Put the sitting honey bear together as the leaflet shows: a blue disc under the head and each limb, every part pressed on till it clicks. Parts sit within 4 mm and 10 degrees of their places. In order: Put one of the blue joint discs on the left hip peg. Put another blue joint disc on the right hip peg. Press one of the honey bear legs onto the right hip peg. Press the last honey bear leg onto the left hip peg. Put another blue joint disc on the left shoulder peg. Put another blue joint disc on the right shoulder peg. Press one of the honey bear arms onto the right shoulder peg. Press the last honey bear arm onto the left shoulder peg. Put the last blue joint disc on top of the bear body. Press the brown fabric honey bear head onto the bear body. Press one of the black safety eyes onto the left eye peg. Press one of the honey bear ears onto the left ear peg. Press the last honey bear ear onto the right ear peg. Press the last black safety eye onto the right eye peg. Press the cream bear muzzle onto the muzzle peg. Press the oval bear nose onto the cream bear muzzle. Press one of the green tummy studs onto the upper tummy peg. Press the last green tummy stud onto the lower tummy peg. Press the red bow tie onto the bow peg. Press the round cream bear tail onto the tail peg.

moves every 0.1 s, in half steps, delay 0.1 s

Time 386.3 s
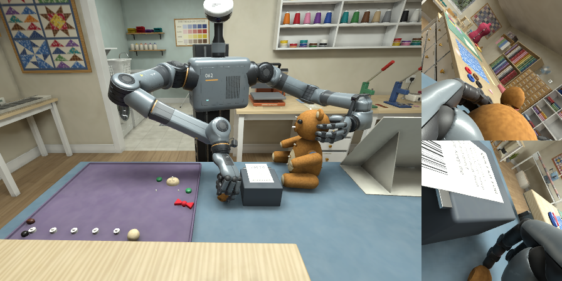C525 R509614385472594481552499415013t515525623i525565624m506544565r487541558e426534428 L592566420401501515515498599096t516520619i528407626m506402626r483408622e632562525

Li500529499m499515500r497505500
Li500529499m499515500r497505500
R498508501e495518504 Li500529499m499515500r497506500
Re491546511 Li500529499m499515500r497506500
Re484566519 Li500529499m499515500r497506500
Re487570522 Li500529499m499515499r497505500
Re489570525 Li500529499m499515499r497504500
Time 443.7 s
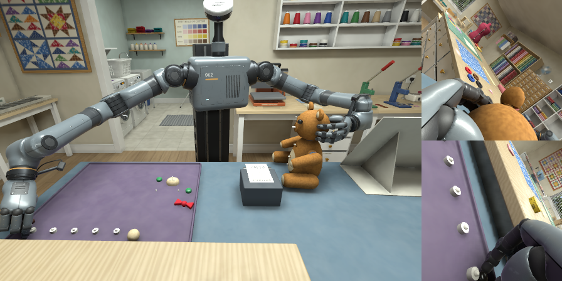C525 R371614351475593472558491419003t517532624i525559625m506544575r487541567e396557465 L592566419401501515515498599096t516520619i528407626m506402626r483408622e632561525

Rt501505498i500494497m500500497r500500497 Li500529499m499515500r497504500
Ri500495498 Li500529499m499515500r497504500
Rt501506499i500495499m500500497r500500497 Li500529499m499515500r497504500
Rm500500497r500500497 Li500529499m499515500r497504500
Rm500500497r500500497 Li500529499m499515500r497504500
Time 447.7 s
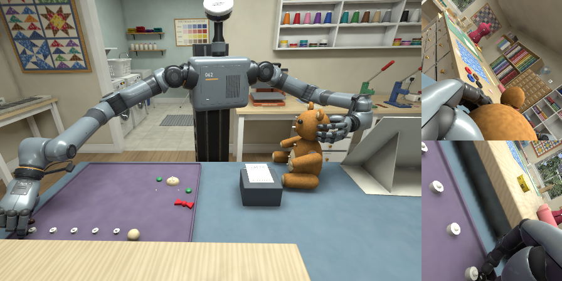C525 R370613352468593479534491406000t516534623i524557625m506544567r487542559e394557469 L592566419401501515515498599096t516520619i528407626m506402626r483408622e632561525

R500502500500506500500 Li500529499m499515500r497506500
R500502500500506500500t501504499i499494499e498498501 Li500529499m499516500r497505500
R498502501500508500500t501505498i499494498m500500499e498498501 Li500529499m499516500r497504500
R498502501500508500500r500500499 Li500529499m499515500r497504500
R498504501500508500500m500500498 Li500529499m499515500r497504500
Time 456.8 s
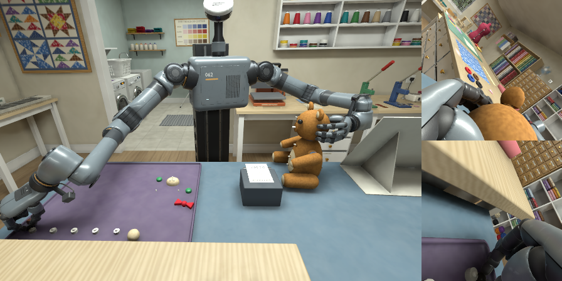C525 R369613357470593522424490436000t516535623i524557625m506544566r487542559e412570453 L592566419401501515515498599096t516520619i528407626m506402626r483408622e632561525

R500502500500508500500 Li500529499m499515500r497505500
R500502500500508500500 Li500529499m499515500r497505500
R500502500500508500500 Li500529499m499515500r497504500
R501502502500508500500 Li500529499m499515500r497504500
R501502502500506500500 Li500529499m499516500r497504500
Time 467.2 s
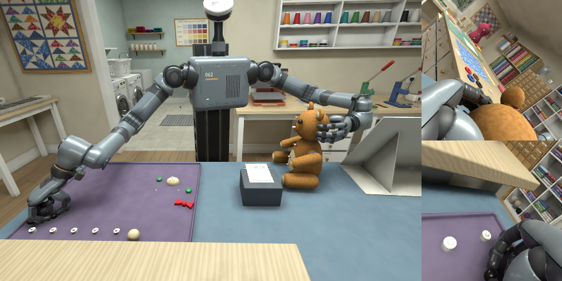C525 R379619369500600500418500443002t516532607i525557609m506544570r487540562e408581472 L592566420401501515515498599096t516520619i528407626m506402626r483408622e632561525

Li500529499m499515500r497504500
Rm500500497r500501497 Li500529499m499515500r497504500
Li500529499m499515500r497504500
Rt503509496m500500497 Li500529499m499515500r497504500
Rm500501498r500501499 Li500529499m499515500r497504500
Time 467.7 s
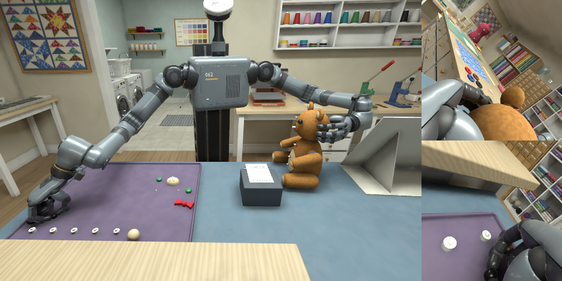C525 R379619369500600500418500443002t516532607i525557609m506544566r487541557e408581472 L592566419401501515515498599096t516520619i528407626m506402626r483408622e632561525

Li500529499m499515500r497503501
Li500529499m499515500r497503501
Li500529499m499515500r497505500
R500500500 Li500529499m499515500r497506500
R503484500 Li500529499m499515500r497506500
R508460501499498498500 Li500529499m499515500r497505500
R534444497494498492500 Li500529499m499515500r497504500
R572440492488498486500 Li500529499m499515500r497504500
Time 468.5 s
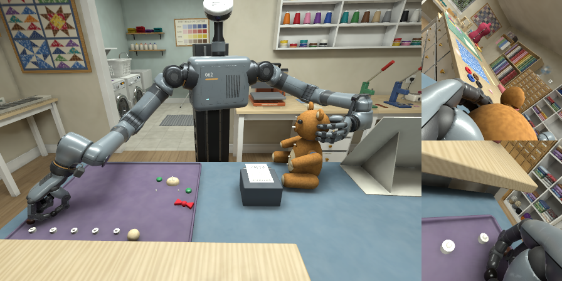C525 R379616369500600500418500443003t516532607i525557609m506545564r487542557e408580473 L592566419401501515515498599096t516520619i528407626m506402626r483408622e632561525

R597444488486496483500 Li500529499m499515500r497504500
R607452488487496482500 Li500529499m499515500r497504500
R610458491487496482500e523516491 Li500529499m499515500r497504500
R613462494487496485500e525516492 Li500529499m499515500r497503501
R615464497487496485500e531520490 Li500529499m499515500r497503501
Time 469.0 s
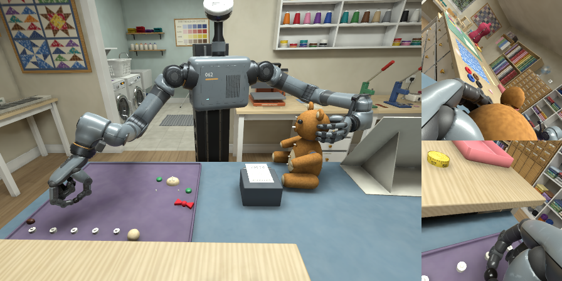C525 R405601365515598487420504440003t516532607i525557609m506545564r487542557e413584471 L592566419401501515515498599096t516520619i528407626m506402626r483408621e632561525

R617466498487496485500e535520489 Li500529499m499515500r497505500
R615468502489496483500t504509497i499490494r500501500e538520489 Li500529499m499515500r497506500
R616468507489496483500e538520489 Li500529499m499515500r497506500
R614470511487496485500e538520492 Li500529499m499515500r497504500
R614470516487496485500e540518495 Li500529499m499515500r497504500
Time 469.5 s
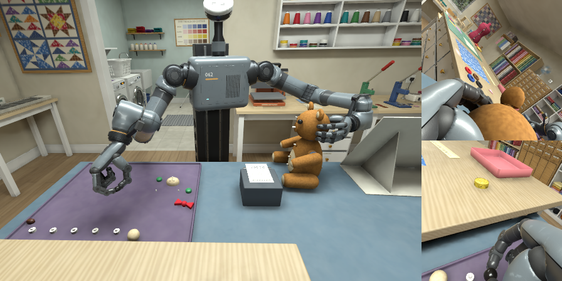C525 R438591365529593476423507437003t517532607i525557609m506545564r486543557e422590468 L592566419401501515515498599096t516520619i528407626m506402626r483408622e632561525

R615470521489496483500e541518496 Li500529499m499515500r497504500
R613472525487496485500 Li500529499m499515500r497504500
R610474530487496485500 Li500529499m499515500r497504500
R611474535487496485500 Li500529499m499515500r497504500
R609474539487496485500e538514502 Li500529499m499515500r497503501
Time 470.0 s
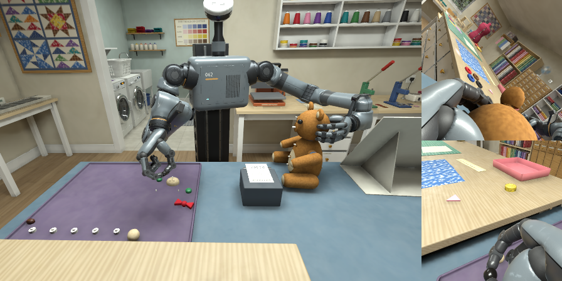C525 R467584369541585466426509433003t517532607i525557609m506545564r486543557e434595468 L592566419401501515515498599096t516520619i528407626m506402626r483408622e632561525

R608474544489496483500e537512503 Li500529499m499515500r497503501
R607476548489496483500e539512506 Li500529499m499515500r497505500
R605478553488494486500 Li500529499m499515500r497506500
R604478558488494486500 Li500529499m499515500r497506500
R600478562487496485500 Li500529499m499515500r497504500
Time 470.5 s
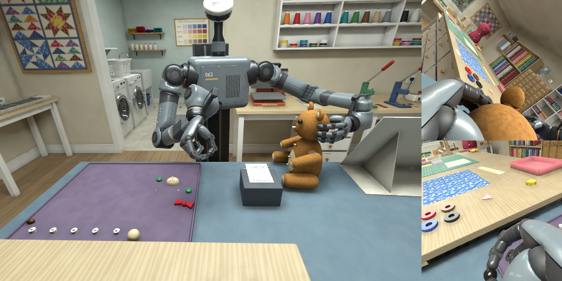C525 R500576382554572458430511429003t517532607i525557609m506545564r486543557e445598469 L592566419401501515515498599096t516520619i528407626m506402626r483408622e632561525

R597478565487496485500e536508511 Li500529499m499515500r497504500
R597480568489496483500e520500493 Li500529499m499515500r497504500
R596480570489496483500e517494483 Li500529499m499515500r497504500
R593482573488496486500e519490476 Li500529499m499515500r497504500
R593484576488496486500e528490474 Li500529499m499515500r497504500
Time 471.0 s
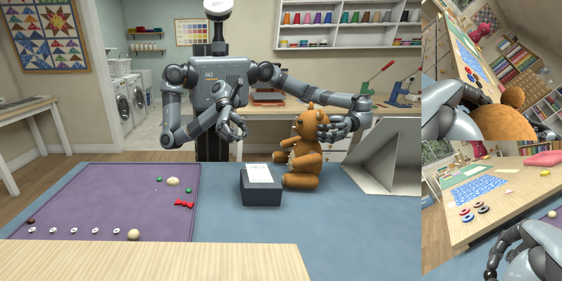C525 R528569400565558451434512426003t517532607i525557609m506545564r486543557e454599469 L592566419401501515515498599096t516520619i528407626m506402626r483408622e632561525

R590484575487494485500e541494486 Li500529499m499515500r497504501
R592486577487494485500e552498500 Li500529499m499515500r497503501
R592486577489496483500e558496506 Li500529499m499515500r497504500
R590488575489496483500e559494508 Li500529499m499515500r497506500
R592490571486494483500e557492509 Li500529499m499515500r497506500
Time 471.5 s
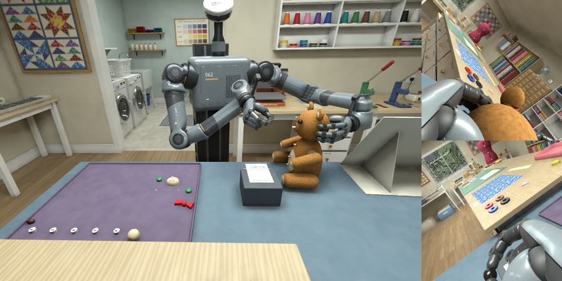C525 R554564420574542447438511423003t517532607i525557609m506545564r486543557e467598466 L592566419401501515515498599096t516520619i528407626m506402626r483408622e632561525

R579496553488494486500e547488497 Li500529499m499516500r497505500
R564500532491496489500e536480477 Li500529499m499516500r497505500
R539502512495498494500e519484476 Li500529499m499515500r497504500
R514502501 Li500529499m499515500r497504500
Li500529499m499515500r497503500
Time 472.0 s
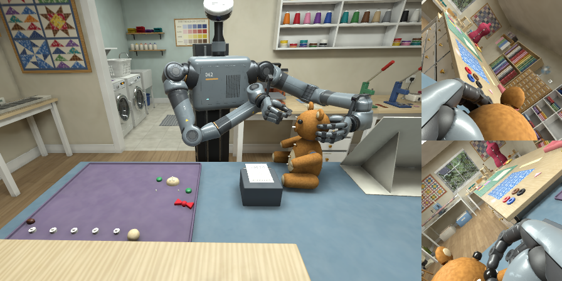C525 R574562432579528445441510420003t517532607i525557609m506545564r486543557e479594464 L592566419401501515515498599096t516520619i528407626m506402626r483408622e632561525

R497500500500498500500 Li500529499m499515500r497504500
Li500529499m499515500r497504501
R500500500 Li500529499m499515500r497504501
R502500499 Li500529499m499515500r497504500
R505500496e504492486 Li500529499m499515500r497506500
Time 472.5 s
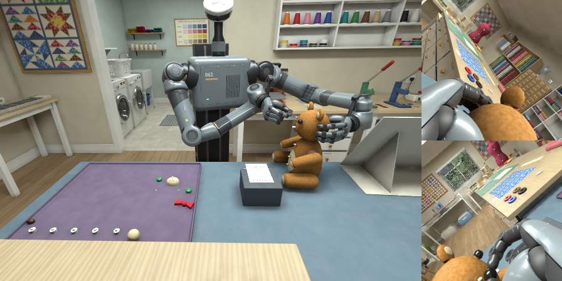C525 R574562432580528446442510419003t517532607i525557609m506545564r486543557e478594463 L592566419401501515515498599096t516520619i528407626m506402626r483408622e632561525

R505498496501500502500e506488479 Li500529499m499515500r497506500
R505500496e507488481 Li500529499m499515500r497505500
R506500498501500502500e505490488 Li500529499m499515500r497504500
R505500496e506494495 Li500529499m499515500r497504500
R506500495e505494493 Li500529499m499515500r497504500
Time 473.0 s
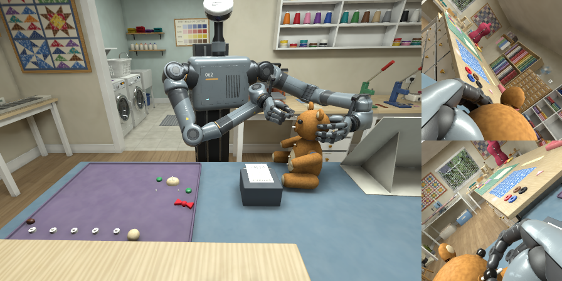C525 R576562431579529446442510419003t517532607i525557609m506545564r486543557e479591459 L592566419401501515515498599096t516520619i528407626m506402626r483408622e632561525

R506502495501500502500e505492488 Li500529499m499515500r497504500
R503502495e502492487 Li500529499m499515500r497504501
R503502495 Li500529499m499515500r497503501
R502504496 Li500529499m499515500r497505500
Li500529499m499515500r497506500
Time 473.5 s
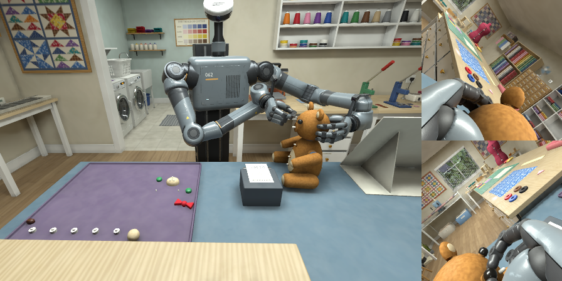C525 R577563430579530447442510419003t517532607i525557609m506545564r486543557e480590457 L592566419401501515515498599096t516520619i528407626m506402626r483408622e632561525

R500502497 Li500529499m499515500r497506500
R502502496 Li500529499m499515500r497504500
R503502497 Li500529499m499515500r497504500
R505502496 Li500529499m499515500r497504500
R506502495 Li500529499m499515500r497504500
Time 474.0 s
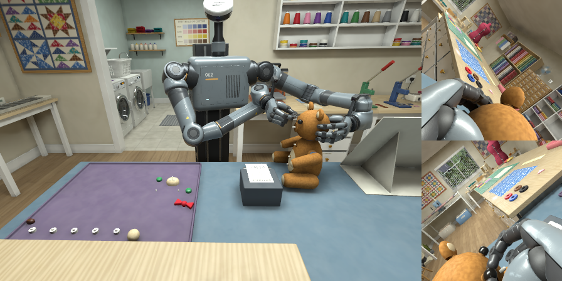C525 R578564429579530447442510419003t517532607i525557609m506545564r486543557e480590457 L592566419401501515515498599096t516520619i528407626m506402626r483408622e632561525

R506502495 Li500529499m499515500r497504500
R505502496 Li500529499m499515500r497504500
R498500501 Li500529499m499516500r497504501
Li500529499m499516500r497503501
L500500500i500529499m499515500r497504501
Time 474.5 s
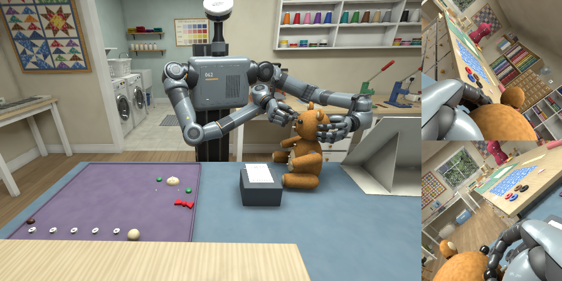C525 R578564429579530447442510419003t517532607i525557609m506545564r486543557e481590457 L592566419401501514514498599096t516520619i528407626m506402626r483408622e632561525

Li500529499m499515500r497506500
Li500529499m499515500r497505500
Li500529499m499515500r497505500
R499500498t502506498i500493496 Li500529499m499515499r497506500
Rt500501500i500499500 Li500529499m499515500r497506500
Rt500499500i500501500 Li500529499m499515500r497506500
Rt500499500i500502500 Li500529499m499515500r497504500
Rt500498500i500502500 Li500529499m499515500r497504500
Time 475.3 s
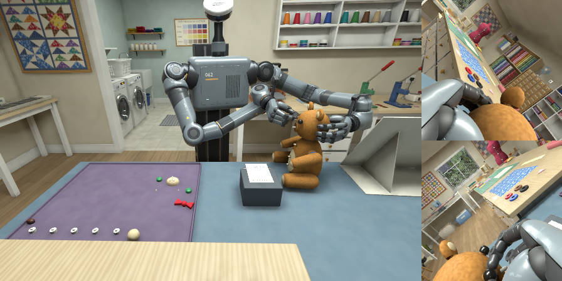C525 R578564429579530447442510419005t517530607i525558609m506545564r486543557e480590457 L592566419401501514514498599096t516520619i528407626m506402626r483408622e632561525

Rt500497500i500503500 Li500529499m499515500r497504500
Rt500493501i501508500m500499503r500499503 Li500529499m499515500r497504500
Rt501494500m500500506r500498506 Li500529499m499515500r497504500
Rt501498500m500500506r500497507 Li500529499m499515500r497504500
Rt500502500m500500506r500498506 Li500529499m499515500r497504500
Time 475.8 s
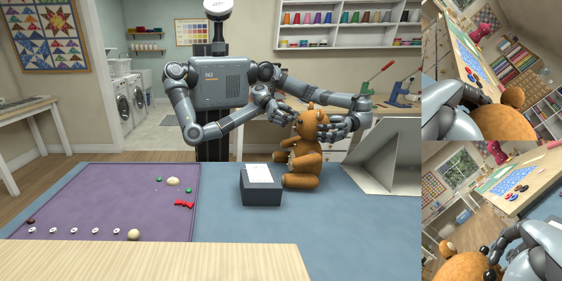C525 R578564429579530447442510420015t517524608i526565609m506544567r487542559e480590457 L592566419401501514514498599096t516520619i528407626m506402626r483408622e632561525

Rm500499505r500499504 Li500529499m499515500r497503501
Rm500499504 Li500529499m499515500r497503501
R497498503 Li500529499m499515500r497505500
R488496508r500500501 Li500529499m499515500r497506500
R480494514 Li500529499m499515500r497506500
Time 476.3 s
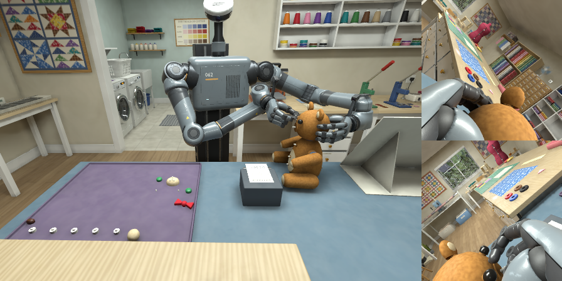C525 R578564429579530447442510419013t517526608i526567609m506544574r487540566e480590457 L592566419401501515514498599096t516520619i528407626m506402626r483408622e632561525

R479492515 Li500529499m499515500r497505500
R483494511 Li500529499m499515500r497504500
Li500529499m499515500r497504500
Li500529499m499515500r497504500
Li500529499m499515500r497504500
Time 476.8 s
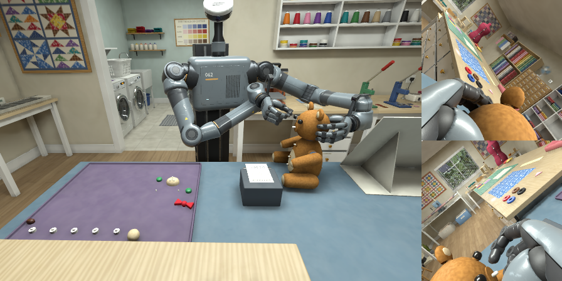C525 R574562432579530447442510419013t517526608i526567609m506544574r487540567e478591458 L592566419401501515515498599096t516520619i528407626m506402626r483408622e632561525

Li500529499m499515500r497504500
Rt500504500i499496500 Li500529499m499515500r497504500
Ri499495500 Li500529499m499515500r497503501
Rt500504500 Li500529499m499515500r497503501
Ri499495500 Li500529499m499515500r497505500
Rt500502500i499495500 Li500529499m499515500r497506500
Ri499495500 Li500529499m499515500r497506500
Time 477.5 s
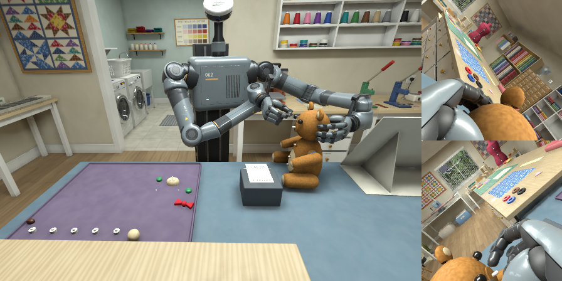C525 R574562432579530447442510419006t517530608i525562609m506544574r487540567e478591458 L592566419401501515515498599096t516520619i528407626m506402626r483408622e632561525

Rt500502500i499495500 Li500529499m499515500r497505500
Rt500503500i499495500 Li500529499m499515500r497505500
Rt500504500i499495500 Li500529499m499515500r497504500
Rt500504500i499495500 Li500529499m499515500r497504500
Rt500505500 Li500529499m499515500r497504500
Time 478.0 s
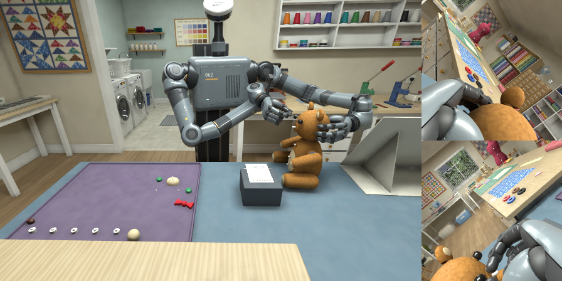C525 R574562432579530447442510419000t517534608i525554609m506544574r487540567e478591458 L592566419401501515515498599096t516520619i528407626m506402626r483408622e632561525

Rt500504500 Li500529499m499515500r497504500
Rt500505500 Li500529499m499515500r497504500
Rt500505500 Li500529499m499515500r497503501
Rt501505497i500495497r500500499 Li500529499m499515500r497503501
Rm500500497r500500497 Li500529499m499515500r497505500
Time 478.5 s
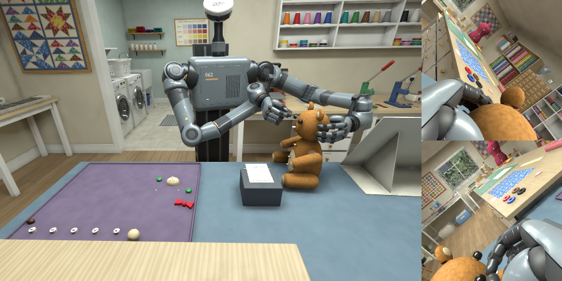C525 R574562432579530447442510419000t517540609i524551610m506544574r487540567e478591458 L592566419401501515515498599096t516520619i528407626m506402626r483407622e632561525

Rt501501498i500497498 Li500529499m499515500r497506500
Rt501502499m500500497r500500497 Li500529499m499515500r497506500
Rm500500497r500500497 Li500529499m499515500r497505500
Rt501502499i500499499r500501498 Li500529499m499515500r497504500
Rm500500498 Li500529499m499515500r497504500
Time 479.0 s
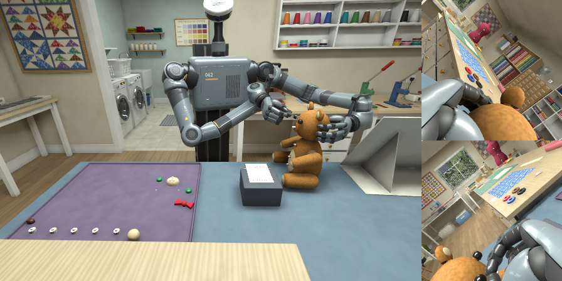C525 R574562432579530447442510419000t517539608i524550609m506544570r487540562e478591458 L592566419401501515515498599096t516520619i528407626m506402626r483408622e632561525

Li500529499m499515500r497504500
Li500529499m499515500r497504500
Li500529499m499515500r497504500
Rt500501499 Li500529499m499515500r497504500
Li500529499m499515500r497503501
R503498497 Li500529499m499515500r497503501
R506498495 Li500529499m499515500r497505500
R508500494 Li500529499m499515500r497506500
R506502495 Li500529499m499515500r497506500
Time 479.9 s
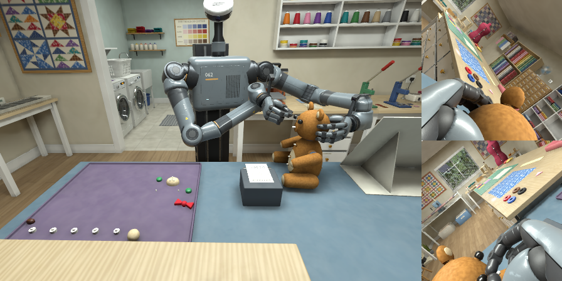C525 R574562431579530447442510419000t517539607i524550608m506544569r487541562e479591458 L592566419401501515515498599096t516520619i528407626m506402626r483408622e632561525

R507502496 Li500529499m499515499r497504500
R507502496t501502499 Li500529499m499515499r497504500
R506502495 Li500529499m499515500r497504500
R506504495t501504499i500497498 Li500529499m499515500r497504500
R498500501t503514493i499487491 Li500529499m499515500r497504500
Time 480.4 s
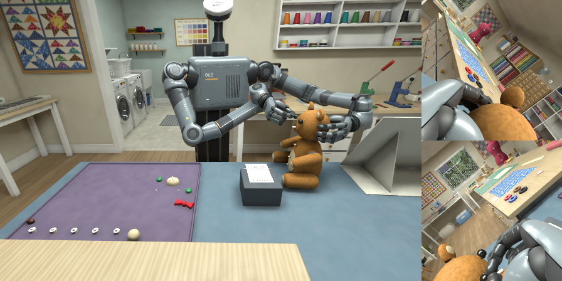C525 R576562430579530447442510419000t517539606i524550608m506544569r487541562e480591458 L592566419401501514514498599096t516520619i528407626m506402626r483408622e632561525

Rt505523485i499479482m500500499r500501499 Li500529499m499516500r497504500
Rt506526482i498476479m500500497r500501497 Li500529499m499515500r497504501
Rt506521486i498481483 Li500529499m499515500r497503501
Rt504500502i500501501m500501498 Li500529499m499515500r497504500
Rt503491507i501511508m500500503r500499503 Li500529499m499515500r497506500
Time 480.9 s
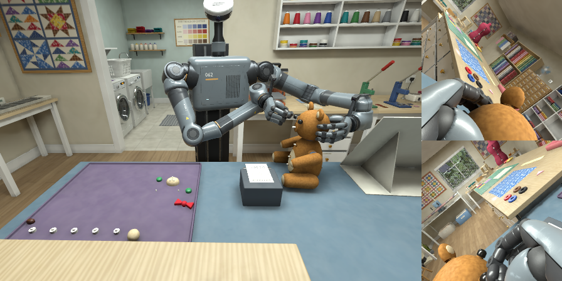C525 R576563431579530447442510419000t514551601i523539601m506544566r487542559e480591458 L592566419401501515515498599096t516520619i528407626m506402626r483408622e632561525

Rt503491506i501511507m500500506r500499505 Li500529499m499515500r497506500
R503502497t503493504m500500506r500499506 Li500529499m499515500r497505500
R511504491t502493503m500500505 Li500529499m499515500r497504500
R518506487t502492503i501507503r500500503 Li500529499m499515500r497504500
R521508488i501508505m500500502 Li500529499m499515500r497504500
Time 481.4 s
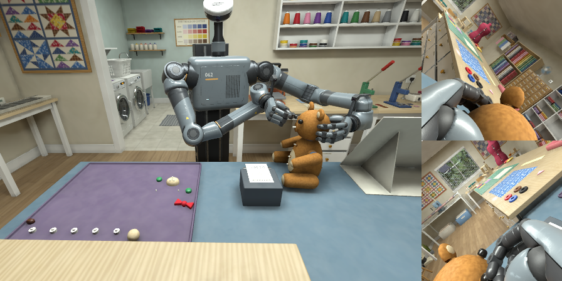C525 R577563429579530446441510420000t514548603i524544604m506544573r487540565e480590458 L593566419401501514514498599096t516520619i528407626m506402626r483408622e632561525

R518508490t502492504 Li500529499m499516500r497504500
R512508492t502493505m500500502 Li500529499m499516500r497505501
R510510494i501508506 Li500529499m499516500r497504501
Rt503493505i501507506 Li500529499m499516500r497505500
R513510494 Li500529499m499516500r497506500
Rt503494505 Li500529499m499516500r497506500
Rt504494505 Li500529499m499516500r497505500
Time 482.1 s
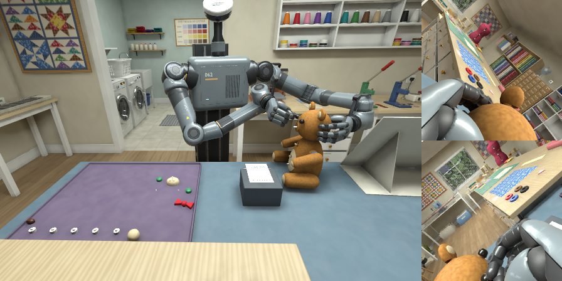C525 R578563429579529446441510420000t514548603i524544604m506543573r487541566e481590458 L593565419401501514514498599096t516520619i528407626m506401626r483408622e632561524

Li500529499m499516500r497505500
Li500529499m499516500r497505500
R500502500500500500500 Lt502465507i500529499m499516500r497504500
R498502501 Li500529499m499516500r497504501
R497502503501500502500 Li500529499m499516500r497504501
R488498508 Li500529499m499515500r497505500
R483496511i500506504 Li500529499m499515500r497506500
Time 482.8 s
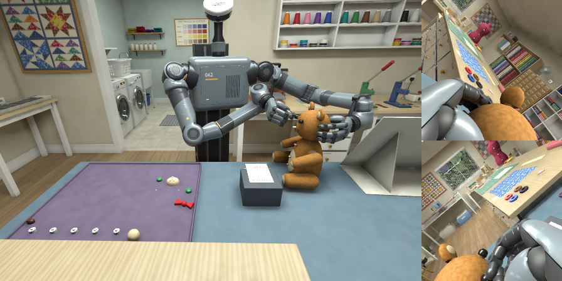C525 R577563430579530447442511419000t514548604i524544605m506543574r487541566e480591458 L593566419401501515515498599096t516520619i528407626m506402626r483408622e632562524

R482494513 Li500529499m499515500r497506500
R485494510 Li500529499m499515500r497504500
Li500529499m499515500r497504500
R498500501 Li500529499m499515500r497504500
L500500500i500529499m499515500r497504500
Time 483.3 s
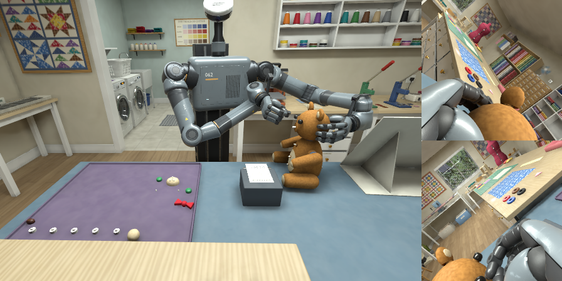C525 R573562432579530447442511419000t514548604i524545606m506543574r487541566e478592459 L592566419401501515515498599096t517520619i528407626m506402626r483408622e632561525

Li500529499m499515500r497504500
Rt503493503i501506503 Li500529499m499515500r497504500
Rt502493503i500507503 Li500529499m499515500r497503501
Rt502492503 Li500529499m499515500r497503501
Ri501508503 Li500529499m499515500r497505500
Rt501491503 Li500529499m499515500r497506500
Li500529499m499515500r497506500
Ri501509504 Li500529499m499515500r497504500
Rt500491503 Li500529499m499515500r497504500
Rt500490503 Li500529499m499515500r497504500
Ri501509504 Li500529499m499515500r497504500
Rt500497501i500502501m500500499r500500499 Li500529499m499515500r497504500
Rt501501500 Li500529499m499515500r497503500
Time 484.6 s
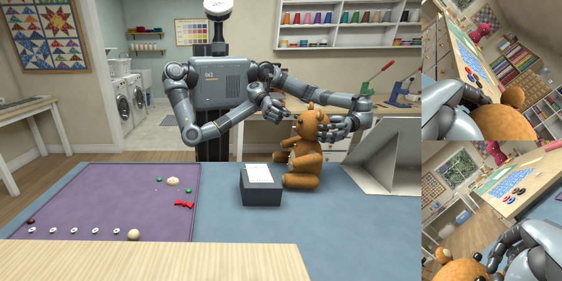C525 R573562432579530447442511420000t513541606i524553609m506543575r487541566e478592459 L592566419401501515515498599096t517520619i528407626m506402626r483408622e632561525

Rt501497506i500506507m500500505 Li500529499m499515500r497503501
Rt501482515i502526517m500507526 Li500529499m499515500r497503501
Rt500460517i503541516m500531545 Li500529499m499515500r497505500
Rt500456510i504544505m500556543r500500501 Li500529499m499515500r497506500
Rt502465501i503526497m500551524 Li500529499m499515500r497506500
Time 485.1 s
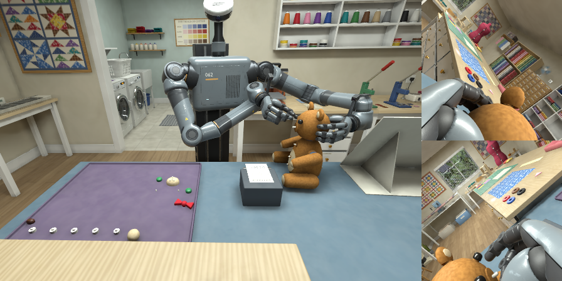C525 R573562432579530447442511420044t514513624i527587628m506559611r487541565e478592459 L592566419401501515515498599096t517520619i528407626m506402626r483408622e632561525

Rt503481497i501513496 Li500529499m499515500r497504500
Rt502492498m500516499 Lt501465507i500529499m499515500r497504500
Rm500508499 Li500529499m499515500r497504500
R493498498498498501500t501504501i500497500m500496499 Li500529499m499515500r497504500
R475496492494488508500t501510502i499491501m500489500 Li500529499m499515500r497504500
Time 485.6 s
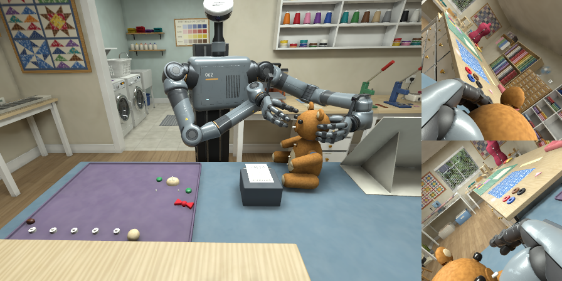C525 R573562432579530447442510419096t516487622i529605624m506606625r487541566e478592459 L592566419401501515515498599096t517520619i528407626m506402626r483408622e632561525

R458498478490476516500t501511501i499489500m500488500e426496463 Li500529499m499515500r497504500
R446502452485466526500t500513501i499491499m500488500e388484445 Li500529499m499515500r497503501
R439508426482456531500t500512500i499492499m500495500e358466444 Li500529499m499515500r497503501
R438514414482452534500t500506500i500495500m500495500e338448451 Li500529499m499515500r497505500
R433518412480452535500t500504500i500496500m500497500e337426463 Li500529499m499515500r497506500
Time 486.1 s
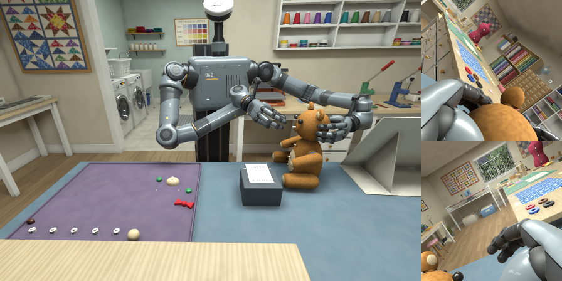C525 R560563420584543467468490406068t517505624i527589625m506590625r487541566e454588449 L592566419401501515515498599096t517520619i528407626m506402626r483408622e632562525

R429520416480452535500t500507500i500496500m500495500e342404477 Li500529499m499515500r497506500
R424522423480452535500t499500500i500499500m500499500e354388492 Li500529499m499515500r497504500
R419524432480452535500t499500500m500499500e375374504 Li500529499m499515500r497504500
R413526440482452534500t500498500e394362514 Li500529499m499515500r497504500
R406530454482452534500e416354522 Li500529499m499515500r497504500
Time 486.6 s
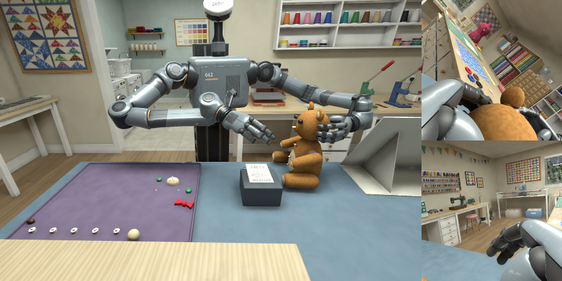C525 R539570401574567495521470407062t516507624i527586625m506586625r487541566e414561444 L592566419401501515515498599096t517520619i528407626m506402626r483408622e632561525

R405528465482454531500e440356525 Li500529499m499515500r497504500
R418522478487464524500 Li500529499m499515500r497503500
R434518488490474519500 Li500529499m499515500r497503501
R445518494491478518500 Li500529499m499515500r497503501
R449516496493480516500e502424512 Li500529499m499515500r497505500
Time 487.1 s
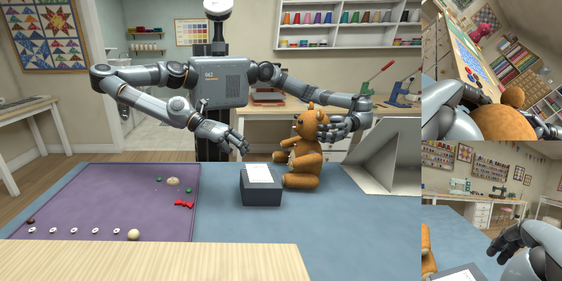C525 R517578395555583508558468426062t517507624i527586625m506586625r487541566e399528450 L592566419401501515515498599096t517520619i528407626m506402626r483407622e632561525

R462510498493486511500 Li500529499m499515500r497506500
R473510502495490510500 Li500529499m499515500r497506500
R479508502496490508500 Li500529499m499515500r497504500
R476506499496492508500e513452502 Li500529499m499515500r497504500
R475508498496494508500e501480507 Li500529499m499515500r497504500
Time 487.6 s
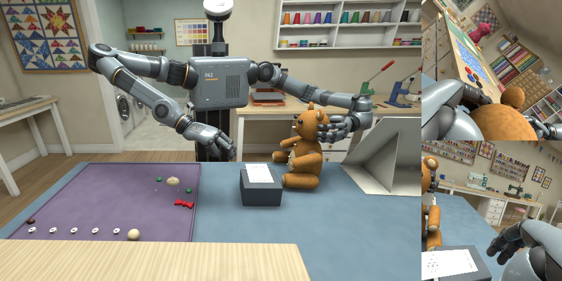C525 R508580395547588509570470435062t517507624i527586625m506586625r487541566e401511453 L592566419401501515515498599096t517520619i528407626m506402626r483408622e632562525

R480510507496492508500 Lt500465507i500529499m499515500r497504500
R480508507496490508500 Li500529499m499515500r497504500
R478506505498490507500 Li500529499m499515500r497503500
R478506505498490507500 Li500529499m499515500r497503501
R458514507495484512500 Li500529499m499515500r497503501
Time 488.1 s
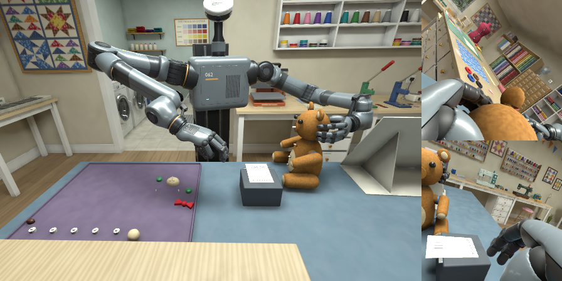C525 R501583397541591510576472442062t517507624i527586625m506586625r487541566e400509455 L592566419401501515515498599096t516520619i528407626m506402626r483408621e632561525

R425526517488472520500 Li500529499m499515500r497505500
R403534528485464526500 Li500529499m499515500r497506500
R397538533485462529500 Li500529499m499515500r497506500
R402542536485460529500 Li500529499m499515500r497505500
R408548536485460529500 Li500529499m499515500r497505500
